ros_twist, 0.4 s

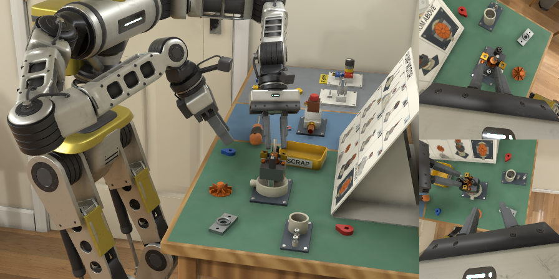R 428 -165 185, 46 30 -84, 55 -84 0, 46. L 486 -11 109, 27 -50 -82, -88 -48 0, 25. Base. Camera 944 -1324 753, -39 82 -42, 90 43 1

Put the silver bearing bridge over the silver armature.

right_twist: {linear: {x: 0.000, y: 0.000, z: 0.000}, angular: {x: 0.00, y: 0.00, z: 0.00}}
right_gripper: {position: 0.046}
left_twist: {linear: {x: 0.001, y: 0.000, z: 0.064}, angular: {x: 0.00, y: 0.00, z: 0.00}}
left_gripper: {position: 0.046}
cmd_vel: {linear: {x: 0.000, y: 0.000}, angular: {z: 0.000}}
